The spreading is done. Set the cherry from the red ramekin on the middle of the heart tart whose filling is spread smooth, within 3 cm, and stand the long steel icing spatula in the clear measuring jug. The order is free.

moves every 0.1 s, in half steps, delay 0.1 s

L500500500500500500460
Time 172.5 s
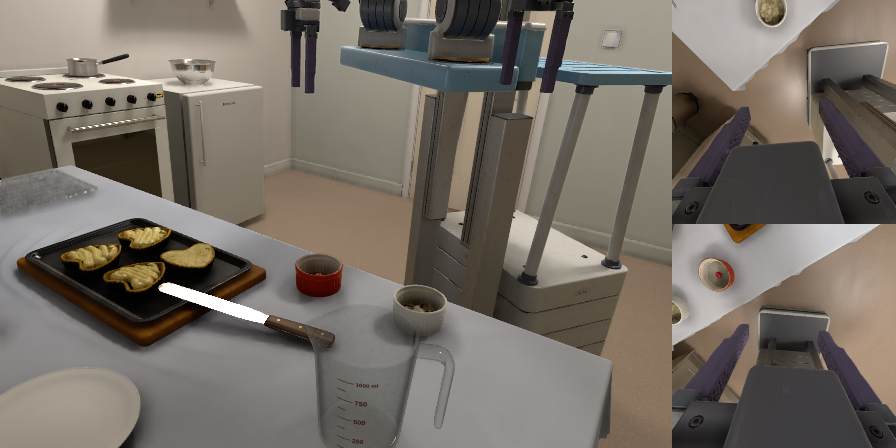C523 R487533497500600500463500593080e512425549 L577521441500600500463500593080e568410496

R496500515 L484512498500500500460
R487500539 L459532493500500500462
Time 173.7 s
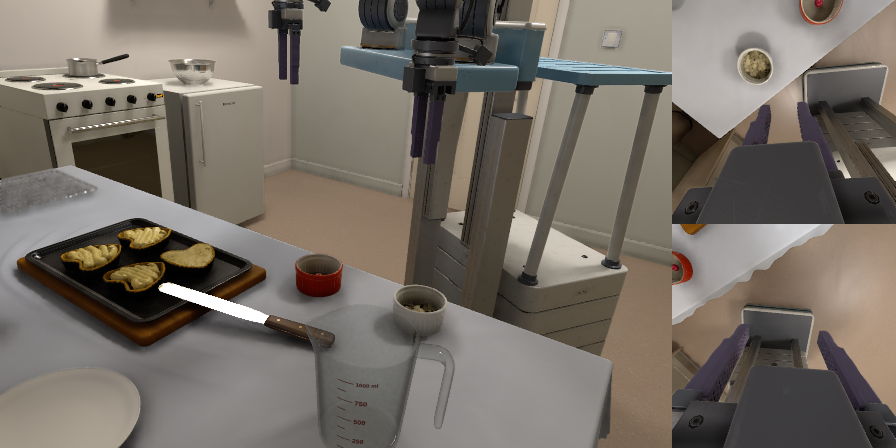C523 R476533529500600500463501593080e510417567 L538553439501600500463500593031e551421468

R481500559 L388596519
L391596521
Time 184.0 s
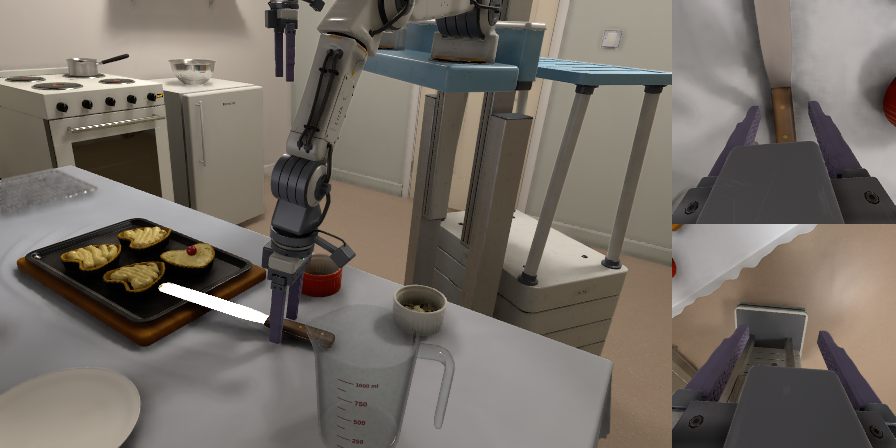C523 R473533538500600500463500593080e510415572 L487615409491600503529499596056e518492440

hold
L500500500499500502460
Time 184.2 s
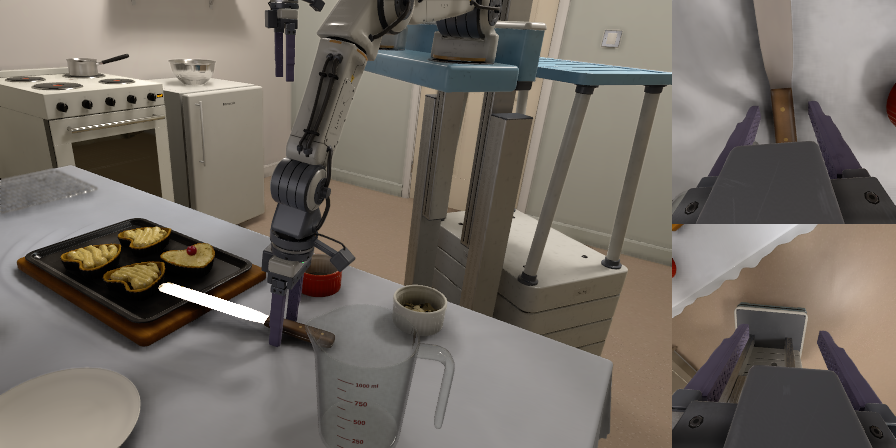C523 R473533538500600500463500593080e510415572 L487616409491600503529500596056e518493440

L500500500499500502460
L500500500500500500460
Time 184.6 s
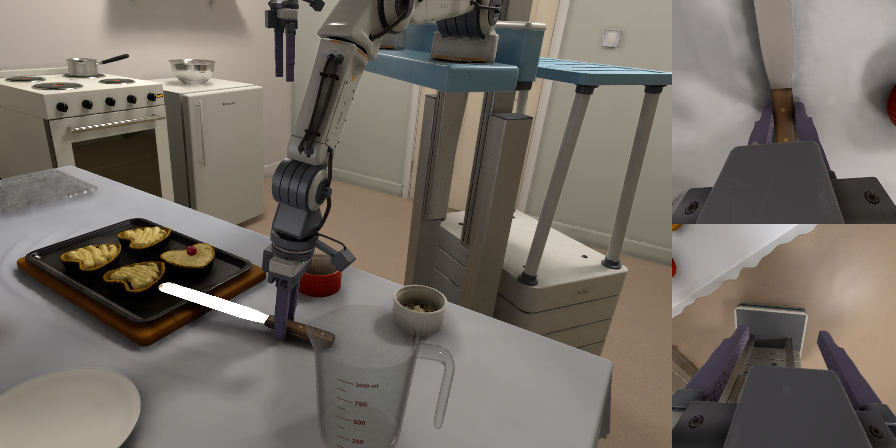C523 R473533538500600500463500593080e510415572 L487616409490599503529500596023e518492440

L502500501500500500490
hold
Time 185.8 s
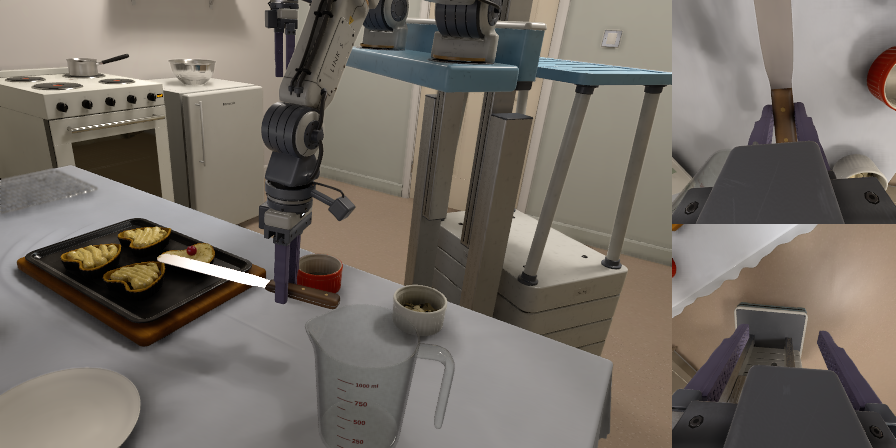C523 R473533538500600500463500593080e510415572 L489595405498600498533503594023e518476442

L546378439487510477500
L555386431487510477500
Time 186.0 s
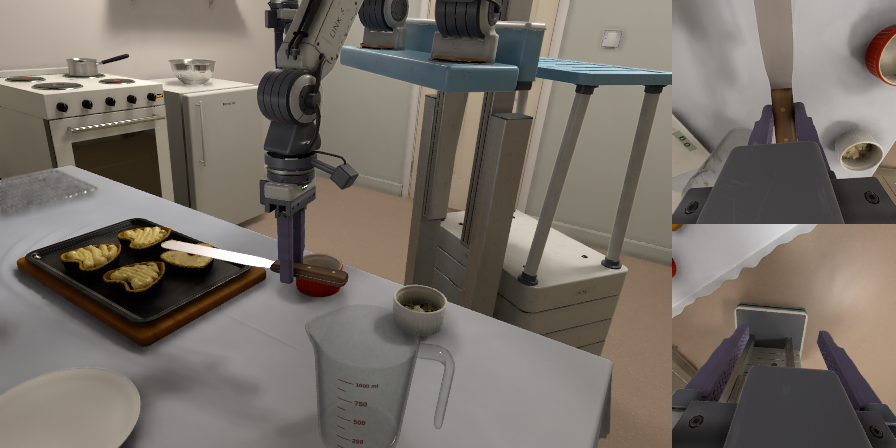C523 R473533538500600500463500593080e510415572 L491587402502600496535503593023e519468444

L559390425486512476500
L566396417484512475500
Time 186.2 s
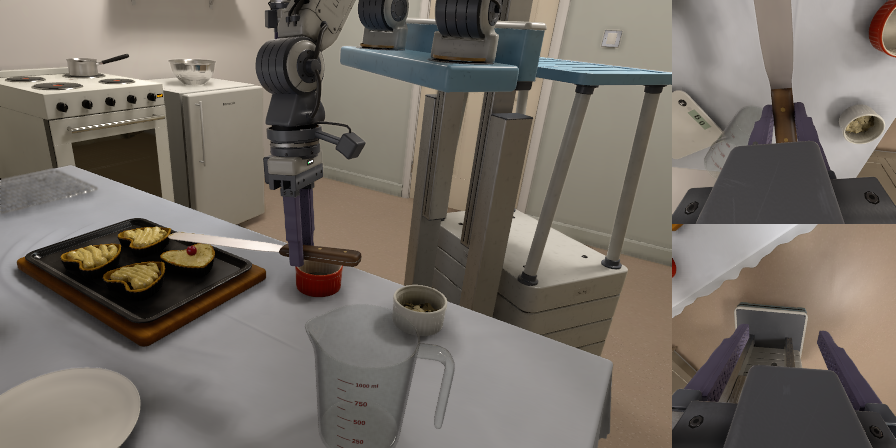C523 R473533538500600500463500593080e510415572 L497575395510599491539505592023e521463445

L567400412483514474500
L570406408481514470500
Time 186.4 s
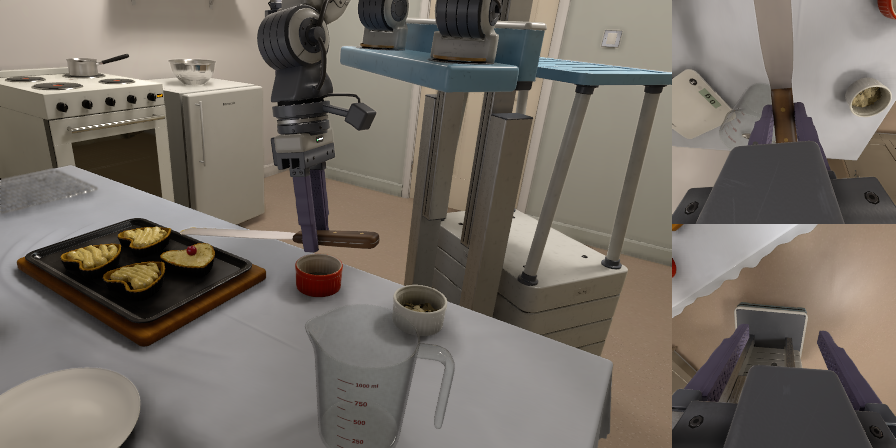C523 R473533538500600500463500593080e510415572 L502566388516598486543506590023e524459445

L570408405480516467500
L571412400479516465500
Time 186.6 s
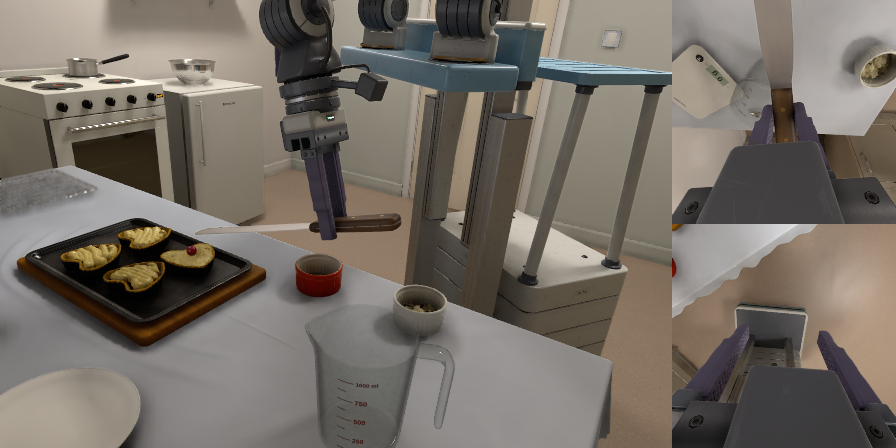C523 R473533538500600500463500593080e510415572 L506560382521596482546507588023e526457444

L572414399477518464500
L572420399476518463500
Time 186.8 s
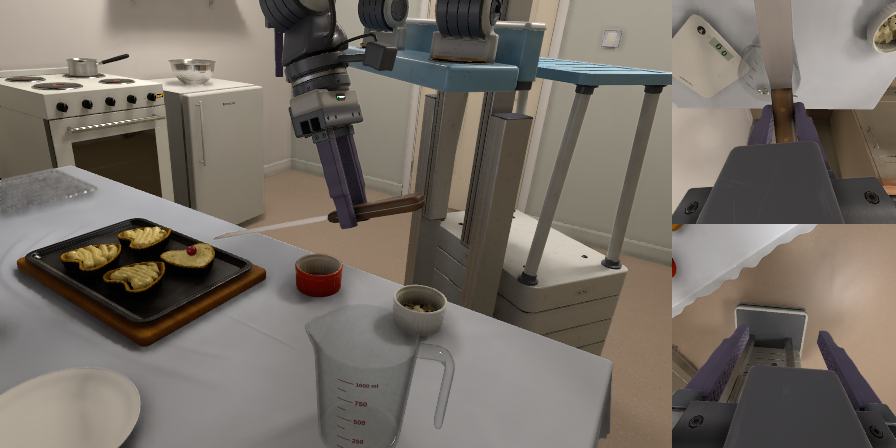C523 R473533538500600500463500593080e510415572 L512553374530592475551507586023e527457444

L569424399476518463500
L568430401475518460500
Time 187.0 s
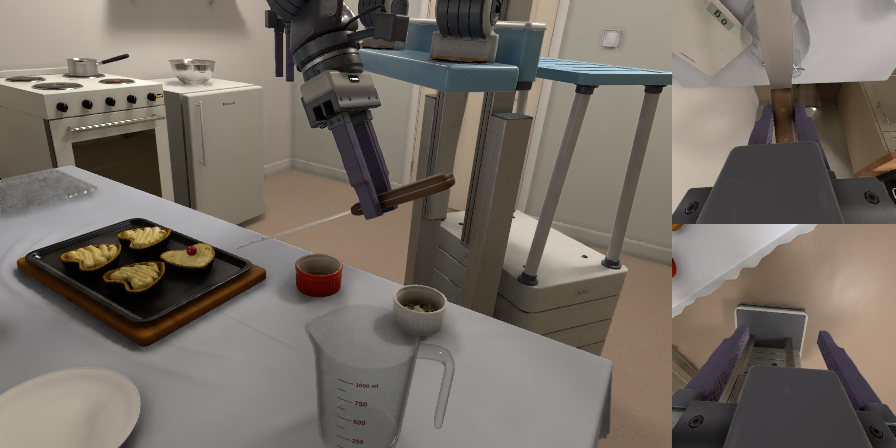C523 R473533538500600500463500593080e510415572 L520544364539585465557507582023e528458443

L569434399475518460500
L571440400475520460500
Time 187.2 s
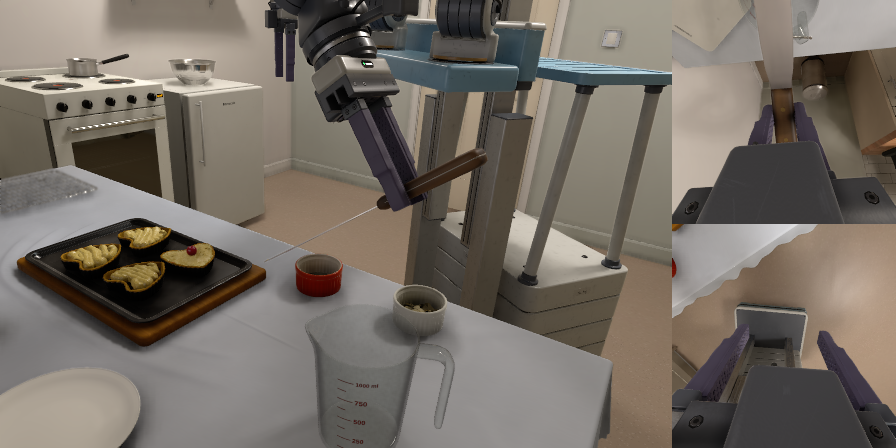C523 R473533538500600500463500593080e510415572 L525539355546578458562506578023e529459441

L574444400476520463500
L573454407479518468500
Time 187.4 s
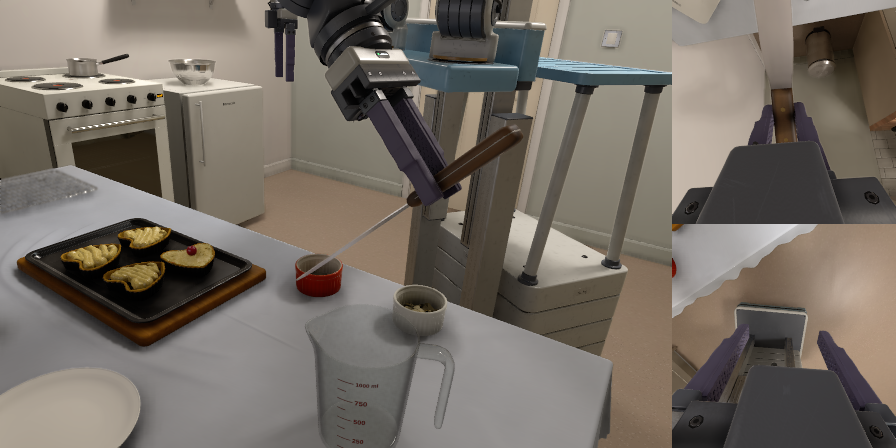C523 R473533538500600500463500593080e510415572 L531534347552569450567503574023e530462440

L564462418483514474500
L545478446488508483500
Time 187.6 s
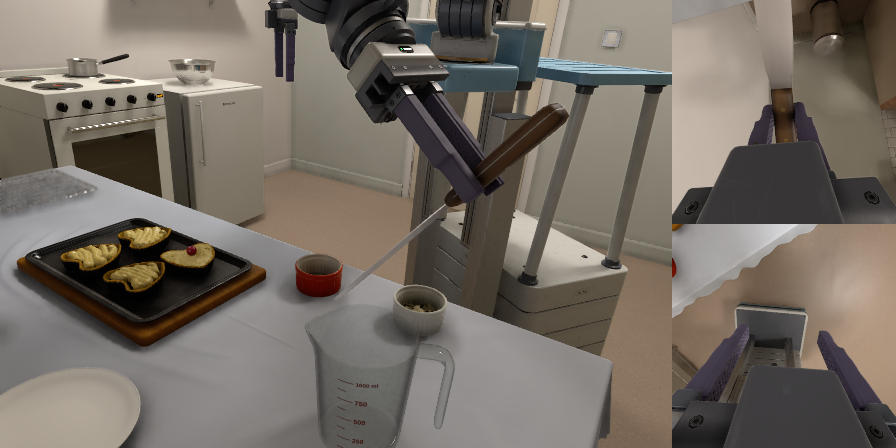C523 R473533538500600500463500593080e510415572 L536531341555563445570502571023e532464438

hold
L506496492
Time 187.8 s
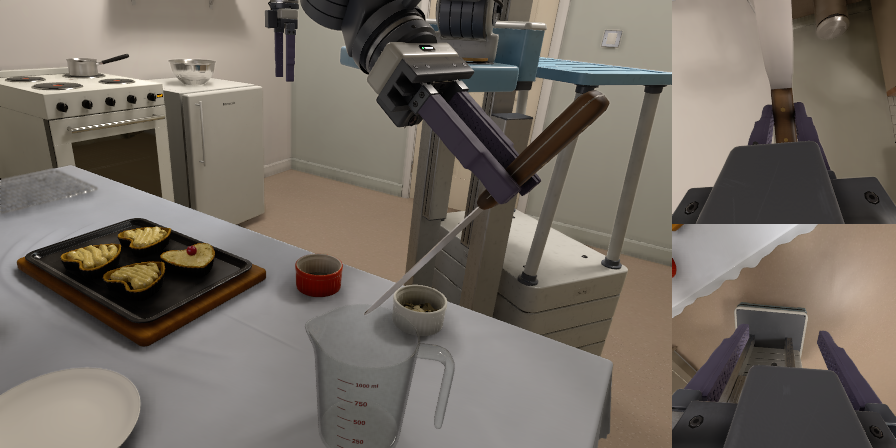C523 R473533538500600500463500593080e510415572 L541528335557557441572500569023e534467436

hold
hold
L494530508
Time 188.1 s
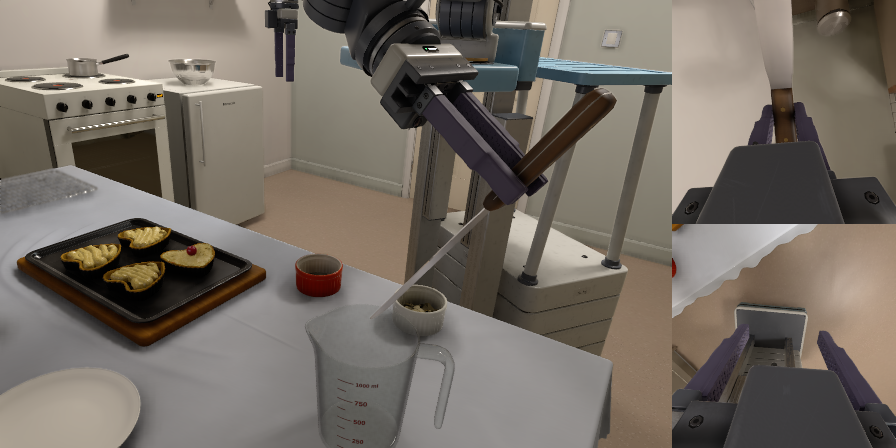C523 R473533538500600500463500593080e510415572 L542528334557556440573500569023e534468435

L485562516
L477602525
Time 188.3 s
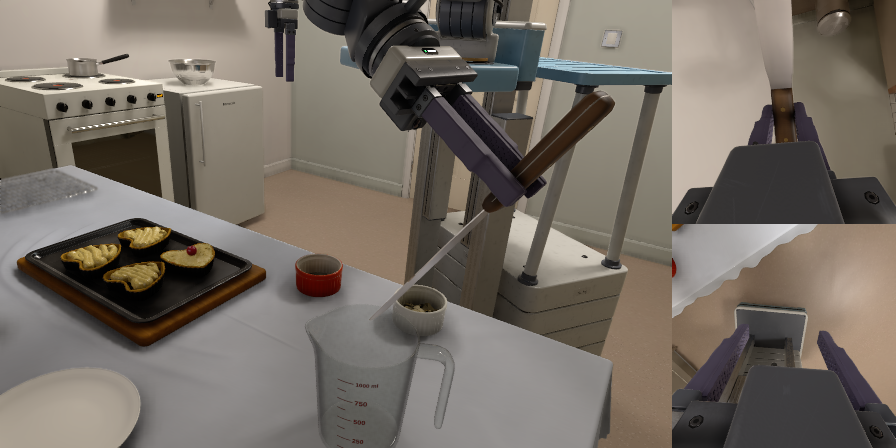C523 R473533538500600500463500593080e510415572 L541530335557556440573500569023e534468435

L473618527
L475622529
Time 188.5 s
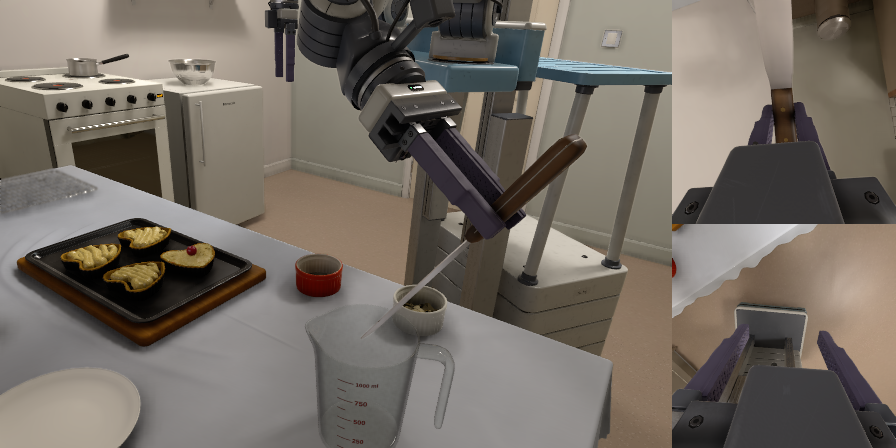C523 R473533538500600500463500593080e510415572 L539538337557556440572500569023e532471435

L473616527500502500500
L476604524
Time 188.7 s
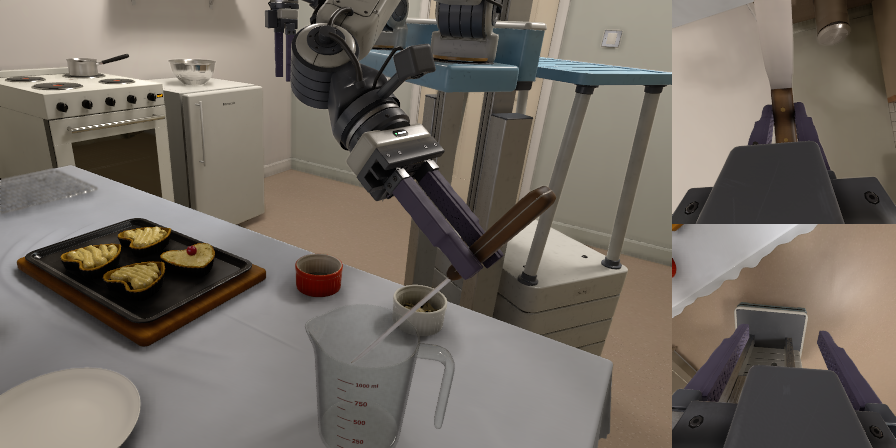C523 R473533538500600500463500593080e510415572 L537549339557555440572500569023e530476435

L480590522
L484576518
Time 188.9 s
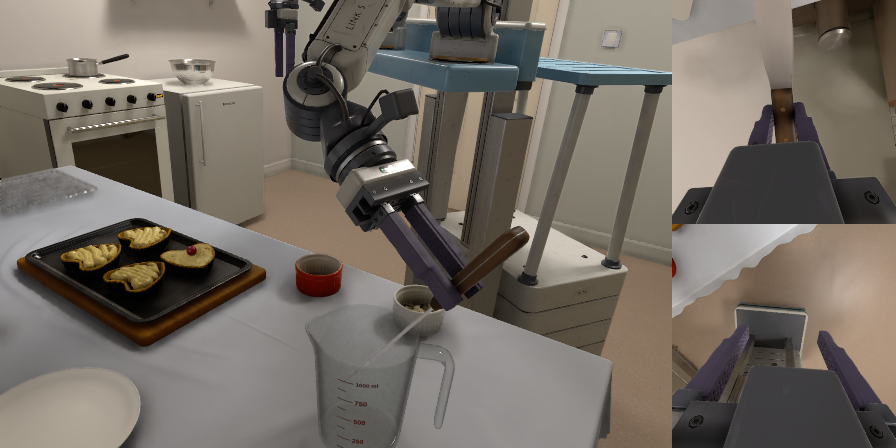C523 R473533538500600500463500593080e510415572 L535555340557555439573500568023e528482435

L486562517
L490546513
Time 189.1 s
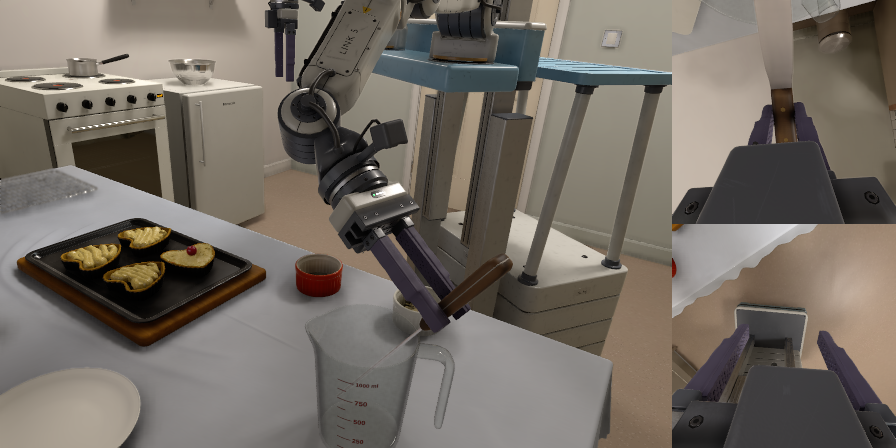C523 R473533538500600500463500593080e510415572 L534564342557555439573500568023e527487435

L494534508
L496520505
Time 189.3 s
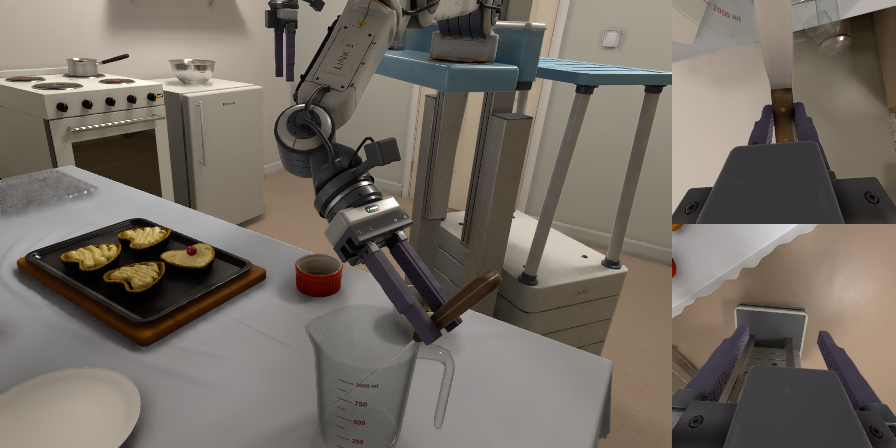C523 R473533538500600500463500593080e510415572 L533568343557555439573500568023e526490435

hold
hold
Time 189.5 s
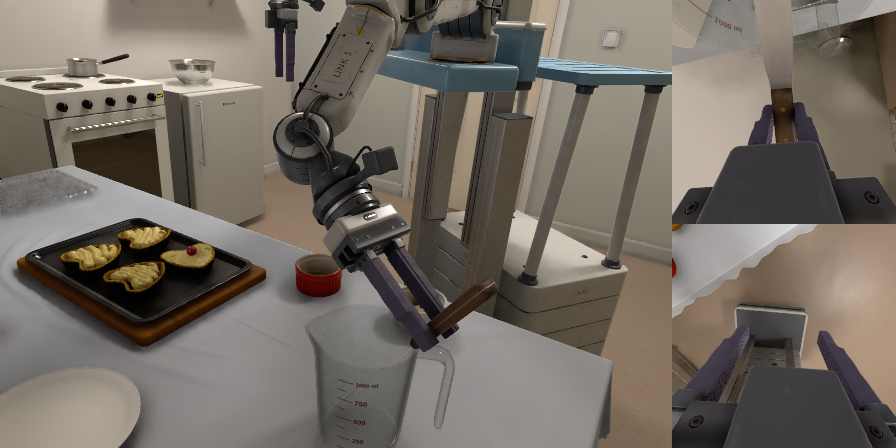C523 R473533538500600500463500593080e510415572 L533569344557555439573500568023e526492435

hold
L500500500500500500540
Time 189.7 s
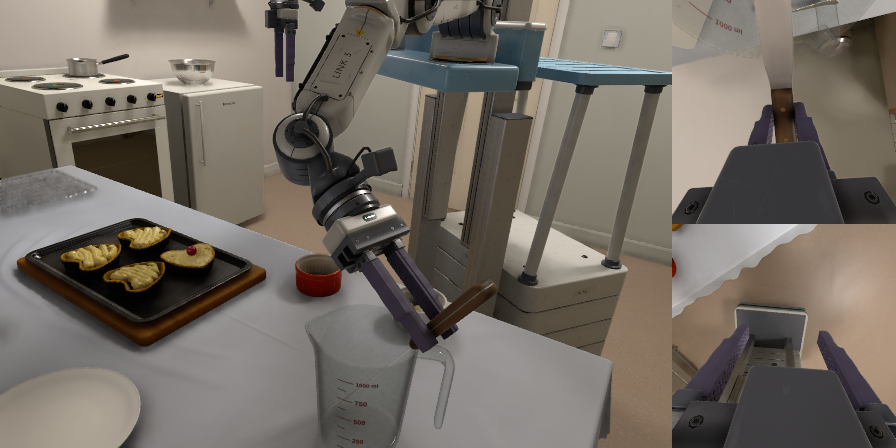C523 R473533538500600500463500593080e510415572 L532569344557555439573500568023e526492435

L500500500500500500540
L500500500500500500540
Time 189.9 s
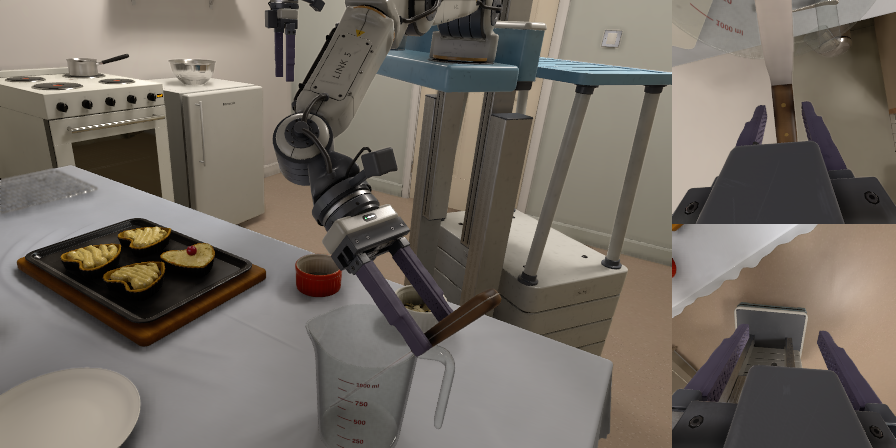C523 R473533538500600500463500593080e510415572 L532569344557555439573500568056e526492435

hold
L498496503
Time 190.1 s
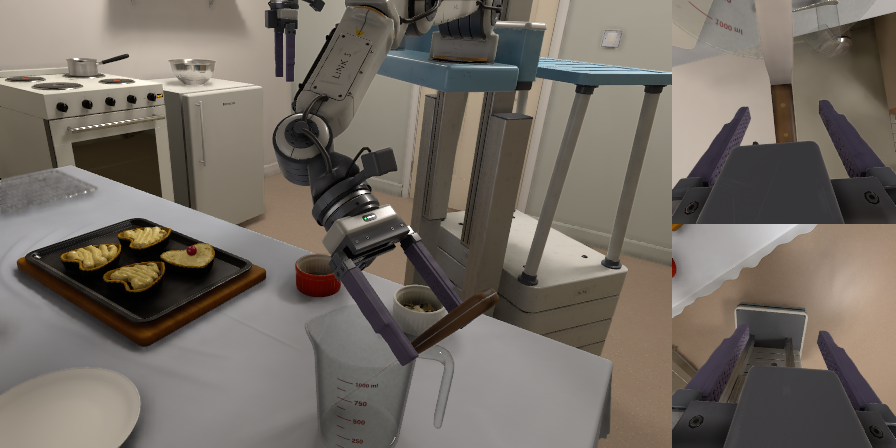C523 R473533538500600500463500593080e510415572 L532570344557555439573500568080e526492435

L484482518
L466464537
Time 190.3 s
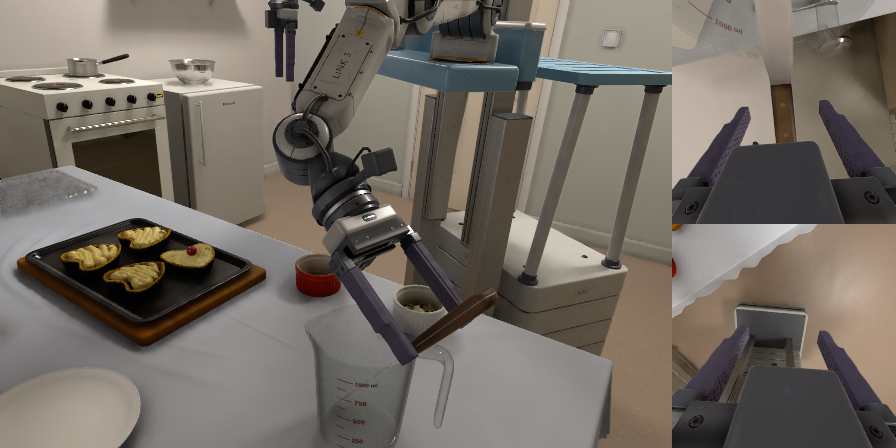C523 R473533538500600500463500593080e510415572 L532569344557556439573500568080e526492435

L453444562
L452430580
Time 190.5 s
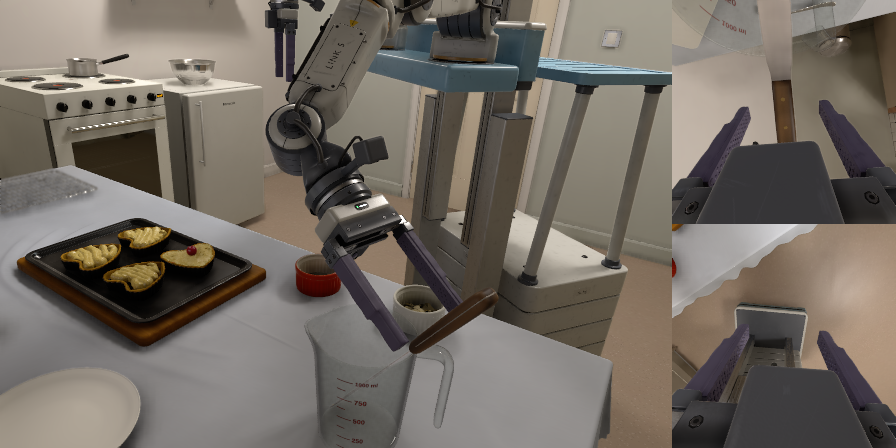C523 R473533538500600500463500593080e510415572 L529566347557555439573500568080e525489436

L474420594
L500416600
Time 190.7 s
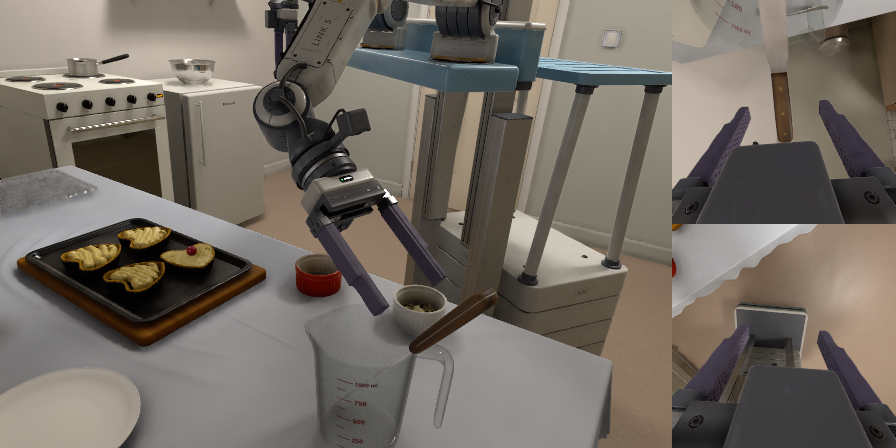C523 R473533538500600500463500593080e510415572 L525560354556555439573500568080e522481439

L530418600
L551424596
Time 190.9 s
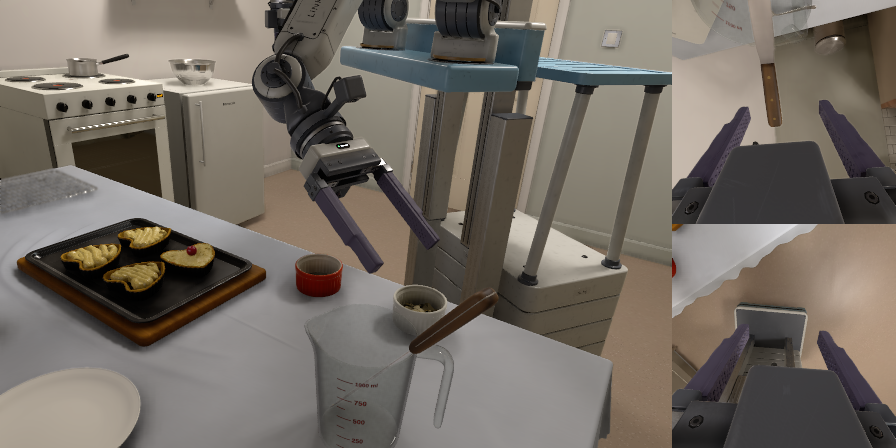C523 R473533538500600500463500593080e510415572 L525553362556555439573501568080e520470443

L559434587
L555446572
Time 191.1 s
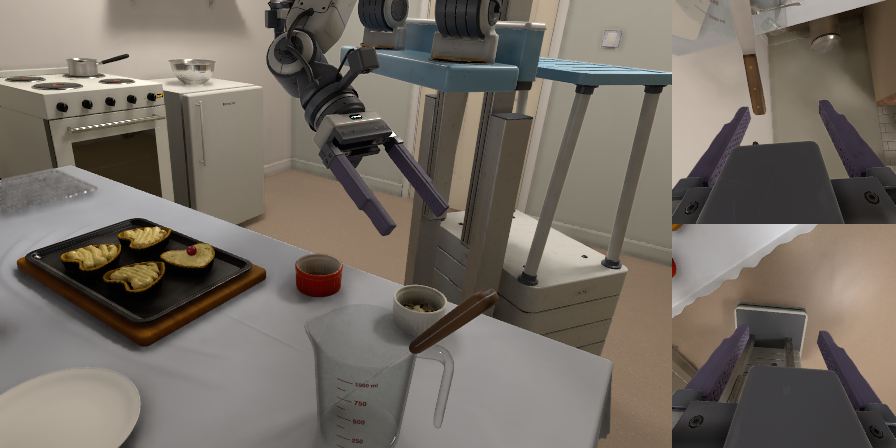C523 R473533538500600500463500593080e510415572 L529547370556555439574501568080e521459446

L537466547
hold
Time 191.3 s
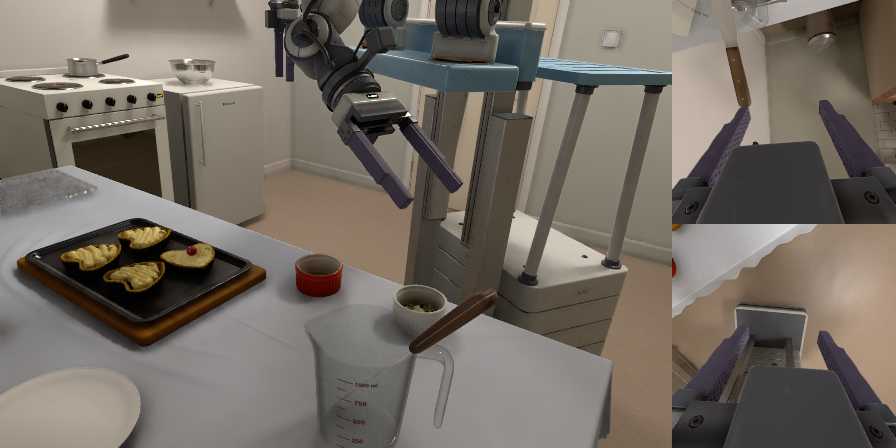C523 R473533538500600500463500593080e510415572 L534543376556555439574501568080e524450450

hold
hold
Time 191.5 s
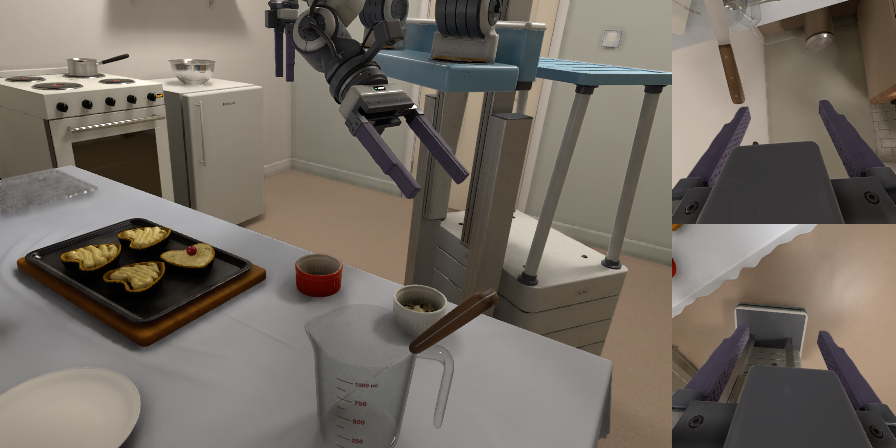C523 R473533538500600500463500593080e510415572 L535542377556556439573501568080e525447451

hold
hold
